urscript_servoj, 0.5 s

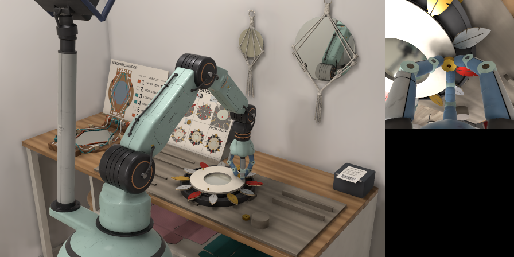R joints 0 41 85 0 45 82, 550 2 66, 0 0 -100, 14 -99 0, 20, tips 0 -20 147, 16 8 146, -13 9 146. Torso joints 259. Base. Camera -857 -932 950, 71 59 -38, 64 -77 -2
servoj([-0.0024, 0.7180, 1.4909, 0.0013, 0.7859, 1.4333])
rq_move(220)
set_thumb([0.000, -0.020, 0.147])
set_index([0.016, 0.008, 0.146])
set_middle([-0.013, 0.009, 0.146])
set_torso([0.259])
set_base([0.000, 0.000, 0.0000])

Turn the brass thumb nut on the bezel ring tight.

servoj([-0.0020, 0.7178, 1.4910, 0.0029, 0.7852, 1.3216])
rq_move(197)
set_thumb([0.000, -0.028, 0.147])
set_index([0.023, 0.012, 0.147])
set_middle([-0.021, 0.014, 0.146])
